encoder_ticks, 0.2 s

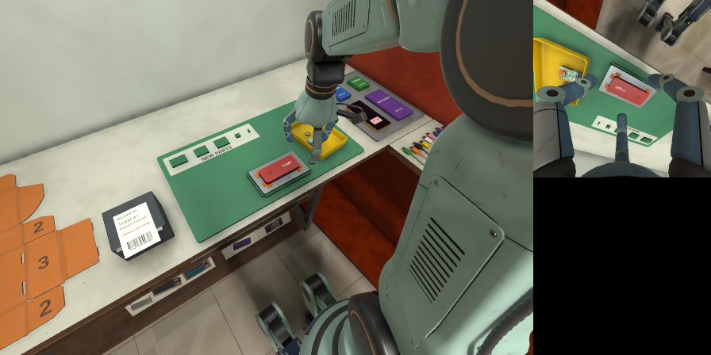R joints 23 -2 114 5 58 -116, 344 -143 950, 0 0 -100, -1 100 0, 81, tips 0 -48 147, 42 25 147, -42 24 147. Torso joints 144. Base. Camera 46 171 1384, 50 -32 -81, -53 -84 0
2313,2025,3340,2107,2706,729,81,0,-48,147,42,25,147,-42,24,147,144,0,0,2048

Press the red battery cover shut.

done
